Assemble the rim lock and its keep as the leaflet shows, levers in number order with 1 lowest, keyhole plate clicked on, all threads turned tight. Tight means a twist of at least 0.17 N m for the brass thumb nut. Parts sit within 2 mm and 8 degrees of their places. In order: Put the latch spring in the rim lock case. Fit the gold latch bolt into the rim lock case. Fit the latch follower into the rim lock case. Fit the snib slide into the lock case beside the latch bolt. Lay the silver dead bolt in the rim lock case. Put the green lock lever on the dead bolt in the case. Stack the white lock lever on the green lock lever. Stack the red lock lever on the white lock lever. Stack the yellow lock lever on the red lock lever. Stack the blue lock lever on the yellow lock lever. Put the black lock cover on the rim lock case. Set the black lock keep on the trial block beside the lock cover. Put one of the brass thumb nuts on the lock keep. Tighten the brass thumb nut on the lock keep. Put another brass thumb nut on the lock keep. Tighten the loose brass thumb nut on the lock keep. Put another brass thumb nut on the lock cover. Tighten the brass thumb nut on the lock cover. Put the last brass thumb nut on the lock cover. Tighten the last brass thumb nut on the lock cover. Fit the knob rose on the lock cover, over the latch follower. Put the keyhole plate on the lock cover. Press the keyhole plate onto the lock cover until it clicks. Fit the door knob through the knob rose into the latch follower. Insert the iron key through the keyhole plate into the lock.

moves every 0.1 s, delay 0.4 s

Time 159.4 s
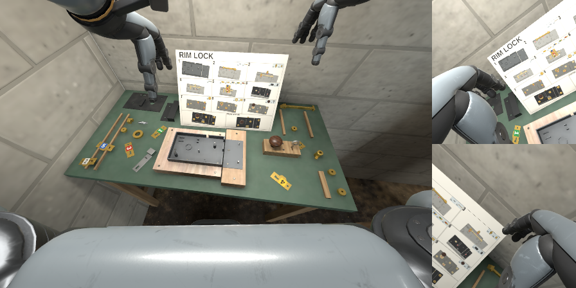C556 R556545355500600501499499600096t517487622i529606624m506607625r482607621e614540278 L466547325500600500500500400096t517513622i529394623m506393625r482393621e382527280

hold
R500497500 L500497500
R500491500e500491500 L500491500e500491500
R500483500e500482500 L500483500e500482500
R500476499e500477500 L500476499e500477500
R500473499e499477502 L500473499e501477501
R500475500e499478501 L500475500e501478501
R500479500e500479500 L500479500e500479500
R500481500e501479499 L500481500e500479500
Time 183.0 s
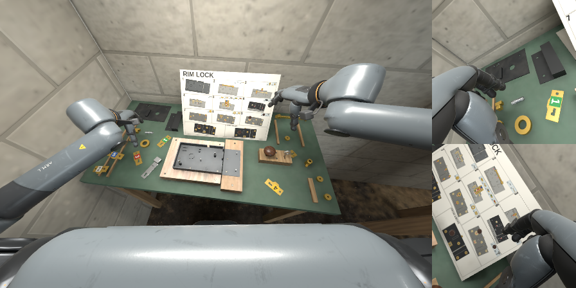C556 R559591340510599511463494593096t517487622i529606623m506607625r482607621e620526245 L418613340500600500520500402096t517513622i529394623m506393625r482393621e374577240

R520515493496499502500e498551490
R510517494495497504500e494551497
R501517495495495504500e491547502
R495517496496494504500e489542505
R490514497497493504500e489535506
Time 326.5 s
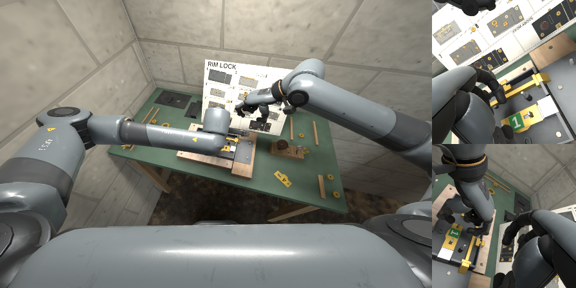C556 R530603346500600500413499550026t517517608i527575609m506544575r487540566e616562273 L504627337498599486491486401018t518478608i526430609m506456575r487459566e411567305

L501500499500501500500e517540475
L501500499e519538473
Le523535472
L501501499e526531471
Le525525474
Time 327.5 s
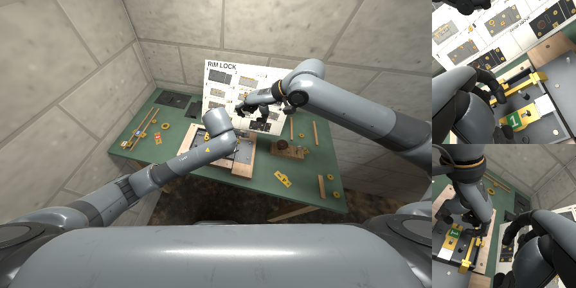C556 R530603346500600500413499550026t517517608i527575609m506544575r487540566e616562273 L503627337498599485491485401018t518478608i526430609m506456575r487459566e427609279

R530506475500494500500 L456502502502499499500
R533506472500494500500 L450502502502499499500
R535507471500494500500 L447502503
R536508471500493499500 L447502504502500499500
R537508471500493499500e496437470 L448503504
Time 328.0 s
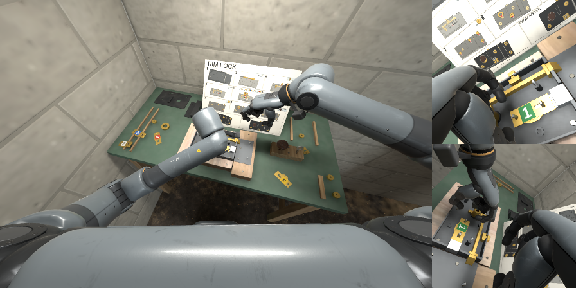C556 R536604340499600500411499546026t517517608i527575609m506544575r487540566e619559267 L494627337498599487491487401024t517481608i526426609m506456575r487459566e423610275

R536508471499493499500e483422482 L448503504502499500500
R534508472499493499500e475427492 L448502504502499500500
R533507475500494499500 L447503505502499499500
R530505479500495499500 L448503505
R525504482499496499500 L448502504502499499500
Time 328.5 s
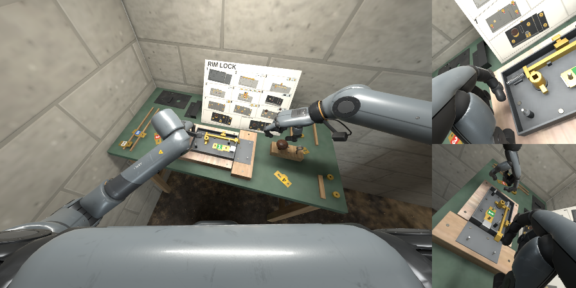C556 R554608326499600501407499536026t517517608i527575609m506544575r487540566e623535247 L468629339500599490492490401026t517482608i527425609m506456575r487459566e403608261

R515503490499497500500 L449502504
L448503504502499500500
R500500500 L447503504502499500500
L447503504502499499500
L448502504
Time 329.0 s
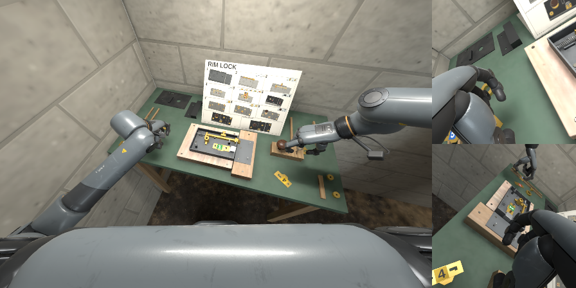C556 R571612312500600500403500525026t517517608i527575609m506544575r487540566e613510243 L437630342502600494493494400026t517482608i527425609m506456575r487459566e390601246

L449502504502499500500
L449502504502499500500
L451503504502499499500
L457502504
L467502503501500500500
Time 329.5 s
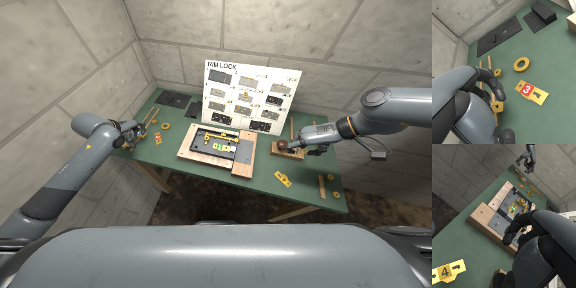C556 R571612312500600500403500524026t517517608i527575609m506544575r487540566e613510243 L408632345503600497495497400026t517482608i527425609m506456575r487459566e383594236

L481500501
hold
hold
hold
hold
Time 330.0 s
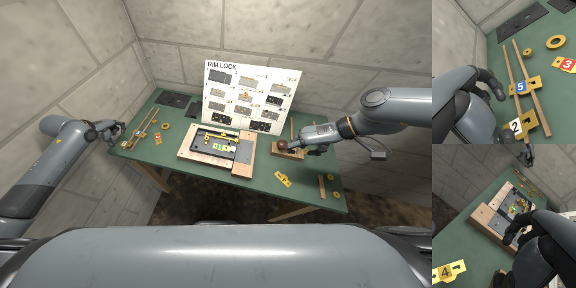C556 R571612312500600500403500524026t517517608i527575609m506544575r487540566e613510243 L386633347505600500495500400026t517482608i527425609m506456575r487459566e380589233

hold
L498515502
L497529503500501501500
L498531503
L499526501
L500520500
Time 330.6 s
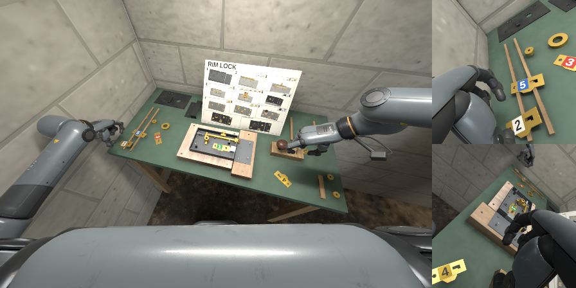C556 R571612312500600500403500524026t517517608i527575609m506544575r487540566e613510243 L385633347504600500495500400026t517482608i527425609m506456575r487459566e379589233

L500514499
L500506500
L500503499
hold
L500503500t500501500
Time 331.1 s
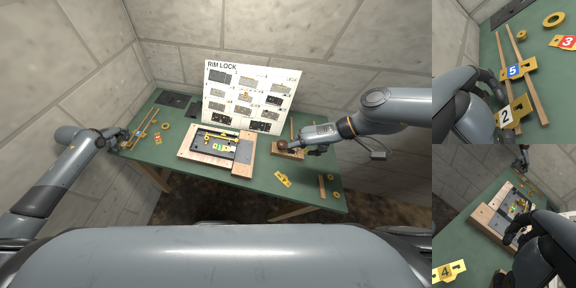C556 R571612312500600500403500524026t517517608i527575609m506544575r487540566e613510242 L384647348503600500494500400026t517482608i527425609m506456575r487459566e382593235

Lt500498500i500503499
Lt500495501i500505500
Lt500496501i500505500
Lt500496501i500505500
Li500505500
Li500505500
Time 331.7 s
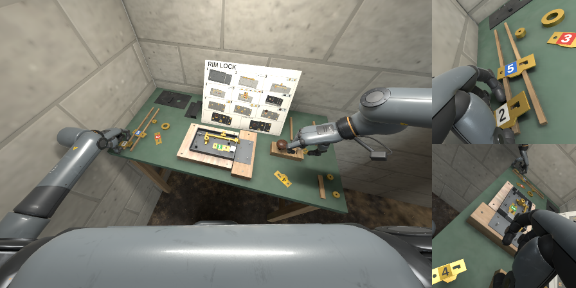C556 R571612312500600500403500524026t517517608i527575609m506544575r487540566e613510243 L384648348503600500494500400025t518482607i527425609m506456575r487459566e383593235

Lt499497500i499506499
Lt500501500i500502499
Lt500498500i500503498m500500499r500500499
Lt500496500i500505498m500500497r500500497
hold
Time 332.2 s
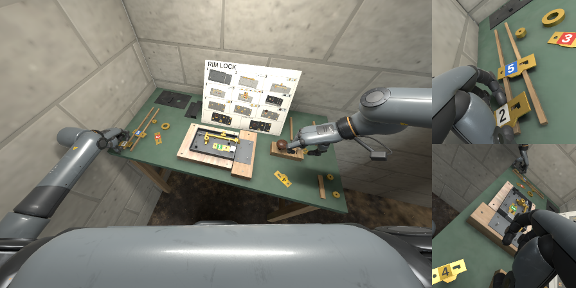C556 R571612312500600500403500524026t517517608i527575609m506544575r487540566e613510243 L384648348503600500495500400018t518479607i526431610m506456575r487459566e383593235

Lt500496499m500500497r500500497
Lm500500497r500500497
hold
Li500506497m500500497r500500497
L501502500
L500498500m500500497r500499497
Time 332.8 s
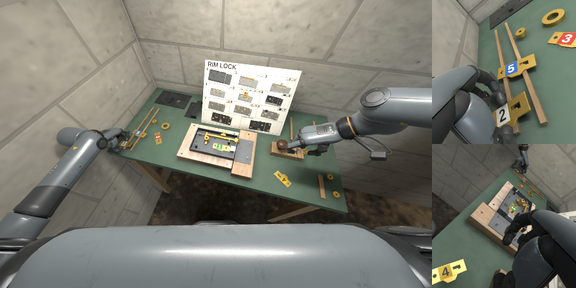C556 R571612312500600500403500524026t517517608i527575609m506544575r487540566e613510243 L384648348503600500495500400017t518478607i526432610m506456571r487459563e383593235

L500492500
R500500500 L500489500t500498499i500506498m500500497r500499498
L501487500t500499499i500504499m500499499r500499500
L503479499501499501500m500499501r500500501
L506468499501500502500m500500503r500500502
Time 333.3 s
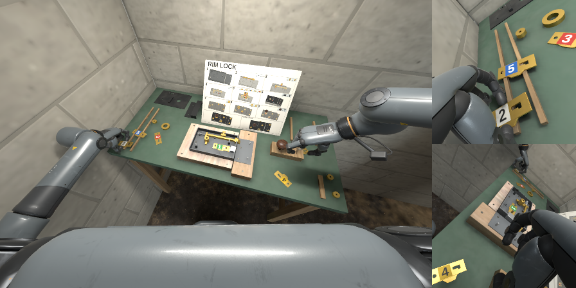C556 R571612312500600500403500524026t517517608i527575609m506544575r487540566e613510243 L384648348503600500494500400017t518477608i526432609m506456567r487459558e383593235

L517463499500500502500r500501502
L530465498500500502500
L541475497501500503500
L549487496t500498499r500500501
L552495496500500502500i500505498
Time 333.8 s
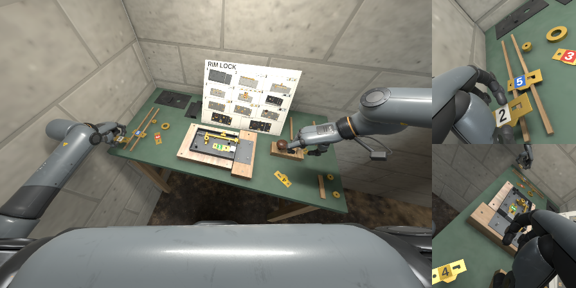C556 R571612312500600500403500524026t517517608i527575609m506544575r487540566e613510243 L386636348501600501495501400017t518478608i526432610m506456567r487458559e381590234

L552499496500500502500t500497499m500500499r500499499
L552501496500501502500i500506498m500500498r500499498
L552501496501501502500m500500497r500499497
L552500495501500502500
L552500495500500502500t500496498m500499498
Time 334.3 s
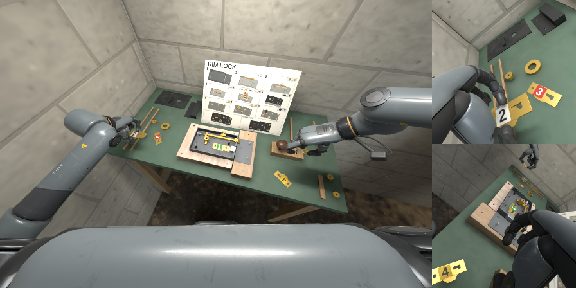C556 R571612312500600500403500524026t517517608i527575609m506544575r487540566e613510243 L410626346497600502495502400017t518477608i526432610m506456568r487459560e382592236

L552500496500501502500
L552501496501501503500
L552501496501500503500
L552500496501500502500
L552500496500500502500
